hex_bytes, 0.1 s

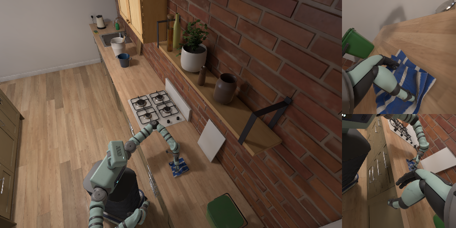R -135 1443 415, -1 100 0, 34 0 94, 40, tips 12 13 104, 18 66 105, 3 66 106. L 98 1577 818, 1 100 -1, -25 1 97, 80, tips 13 6 104, 18 -87 105, 3 -86 105. Camera 1590, 2 73 68, 100 -3 0

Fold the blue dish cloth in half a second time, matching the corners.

8008008008008008008048008008008008008008008008007FF7FB8018008008000147FE7D980A800825808800800800
